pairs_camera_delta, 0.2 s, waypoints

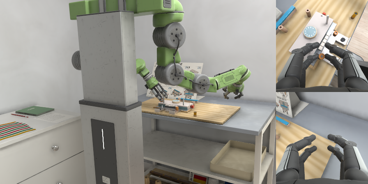R 580 18 1648, 10 46 88, 99 -2 -10, 31, tips 18 -24 146, 18 23 147, -18 23 146, -18 -23 146. L 162 34 1695, 62 78 9, -13 22 -97, 13, tips 18 15 147, 18 -14 147, -18 -15 146, -18 15 146. Base. Camera 485, -5 -98 -21

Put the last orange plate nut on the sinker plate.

R: position x=+0 y=+0 z=+0 rotation rx=-0.1 ry=+0.0 rz=+0.0 grip=+1 thumb thumb_x=+0 thumb_y=+0 thumb_z=+0 index index_x=+0 index_y=+0 index_z=+0 middle middle_x=+0 middle_y=+0 middle_z=+0 ring ring_x=+0 ring_y=+0 ring_z=+0 | L: position x=+1 y=+15 z=-3 rotation rx=-0.2 ry=-1.3 rz=-0.6 grip=-1 thumb thumb_x=+0 thumb_y=+0 thumb_z=+0 index index_x=+0 index_y=-1 index_z=+0 middle middle_x=+0 middle_y=+5 middle_z=-1 ring ring_x=+0 ring_y=-4 ring_z=-1 | base forward=+0 left=+0 turn_left=+0.0
